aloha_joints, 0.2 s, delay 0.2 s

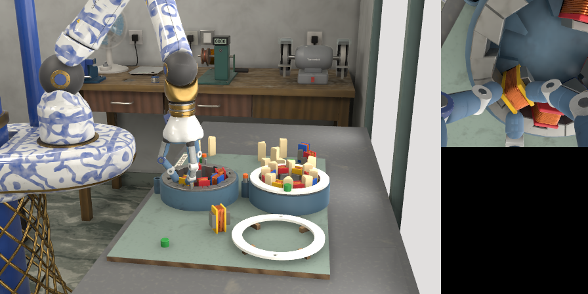R joints -10 33 -51 124 40 41 -64, 375 -202 81, 1 0 -100, 100 -8 1, 25, tips 0 -21 146, 18 10 147, -17 10 146. Torso joints 524. Base. Camera 421 -1359 528, 3 95 -31, 100 -4 -1
[-0.177, 0.568, -0.895, 2.163, 0.698, 0.720, -1.109, 0.18, 0.000, -0.021, 0.146, 0.018, 0.010, 0.147, -0.017, 0.010, 0.146, 0.524, 0.000, 0.000, 0.000]

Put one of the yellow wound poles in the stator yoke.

[-0.175, 0.568, -0.894, 2.162, 0.699, 0.720, -1.109, 0.20, 0.000, -0.024, 0.146, 0.019, 0.010, 0.147, -0.019, 0.011, 0.146, 0.524, 0.000, 0.000, 0.000]
